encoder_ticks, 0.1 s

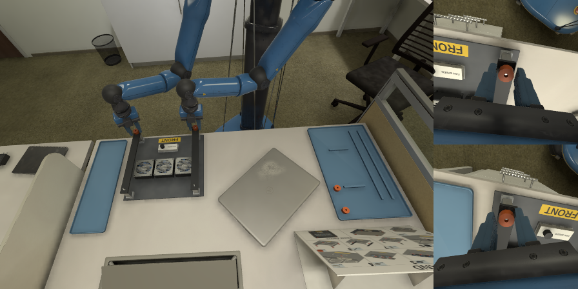R joints 27 24 86 0 -110 -70, 516 -442 845, 0 0 -100, -68 74 0, 31. L joints -50 28 79 0 -108 70, 416 -179 846, 0 1 -100, -35 94 1, 31. Torso joints 647. Base. Camera 953 156 1598, -52 -23 -83, -32 94 -6
2360,2318,3031,2047,795,1252,31,1482,2372,2945,2046,823,2845,31,647,0,0,2048

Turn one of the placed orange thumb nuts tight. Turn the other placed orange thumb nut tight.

2359,2317,3031,2047,796,962,31,1483,2372,2945,2048,823,3135,31,647,0,0,2048
